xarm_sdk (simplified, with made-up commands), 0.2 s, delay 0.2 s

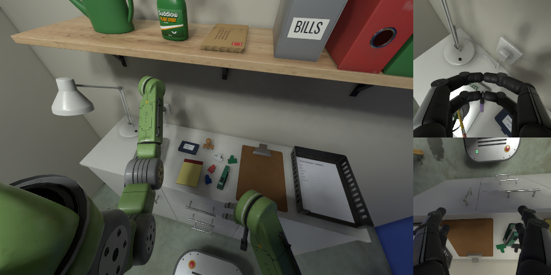R 306 -71 109, 23 -5 -97, 4 100 -4, 126, tips 18 -74 147, 18 74 147, -18 74 147, -18 -74 147. L 654 457 218, 38 43 -82, 71 -70 -3, 0, tips 19 8 130, 18 -5 130, -18 -8 131, -18 11 131. Camera 110 21 732, 64 17 -74, 26 -97 0
right.set_servo_cartesian([305.7, -71.3, 109.4, -177.7, 13.6, 178.1])
right.set_gripper_position(850)
right.move_thumb(18.4, -73.8, 146.7)
right.move_index(18.4, 73.6, 146.7)
right.move_middle(-18.4, 73.6, 146.7)
right.move_ring(-18.4, -73.7, 146.7)
left.set_servo_cartesian([654.3, 456.6, 218.2, -177.8, -35.1, 44.4])
left.set_gripper_position(0)
left.move_thumb(18.6, 7.7, 130.1)
left.move_index(18.4, -5.1, 130.2)
left.move_middle(-18.4, -8.3, 130.8)
left.move_ring(-18.4, 10.9, 130.6)

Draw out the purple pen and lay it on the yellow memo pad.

right.set_servo_cartesian([304.8, -71.5, 109.7, -177.7, 13.7, 178.1])
left.set_servo_cartesian([606.7, 368.8, 190.1, -178.9, -30.7, 32.2])
left.move_thumb(18.6, 5.9, 129.2)
left.move_index(18.4, -2.2, 128.2)
left.move_middle(-18.4, -3.8, 128.8)
left.move_ring(-18.4, 6.6, 128.6)
